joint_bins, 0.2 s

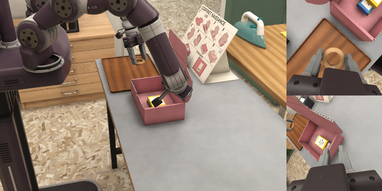R joints 29 51 17 86 -114 -54 62, 513 -248 995, 32 67 -67, 64 -67 -37, 24. L joints 13 50 15 101 -110 -20 39, 470 209 922, 18 -29 -94, -87 -50 -1, 56. Torso joints 826. Base. Camera 147 -1266 1632, 19 83 -52, 97 -23 -2

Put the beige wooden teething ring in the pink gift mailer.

128 140 118 107 104 111 118 66 98 124 132 128 152 135 133 125 128 128 128 128
